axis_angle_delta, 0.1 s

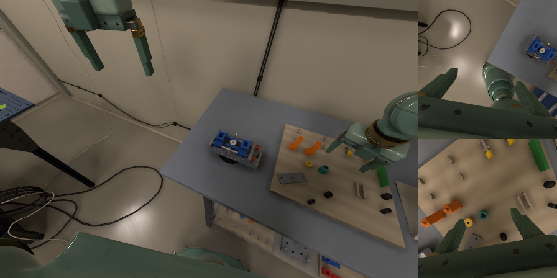R 482 -359 111, 13 -8 -99, -54 -84 0, 86. L 444 259 358, 0 0 -100, 0 -100 0, 110. Base. Camera 161 14 514, 61 12 -78, 19 -98 0

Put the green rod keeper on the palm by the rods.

right position: 0.5 -5.6 0.2; rotation: -0.07 -0.06 -1.00 22.4
left position: 0.0 0.0 0.0
base: 0.0 0.0 0.0
